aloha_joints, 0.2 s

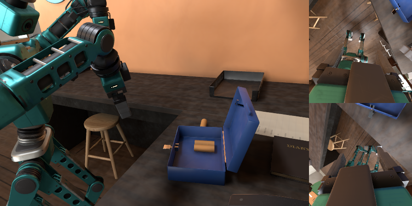R joints 32 87 -12 124 -66 82 -143, 352 -283 255, 19 45 -87, 6 -89 -45, 94. L joints 126 6 -90 89 -55 94 -96, 343 -51 355, 0 0 -100, 0 -100 0, 94. Torso joints 148. Camera 303 -873 484, 22 89 -39, 96 -27 -8
[2.194, 0.105, -1.566, 1.548, -0.953, 1.648, -1.671, 1.00, 0.550, 1.518, -0.206, 2.168, -1.155, 1.433, -2.487, 1.00, 0.148]

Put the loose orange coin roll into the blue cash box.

[2.195, 0.106, -1.565, 1.547, -0.951, 1.650, -1.672, 1.00, 0.614, 1.292, -0.288, 2.129, -1.370, 1.450, -2.384, 1.00, 0.148]
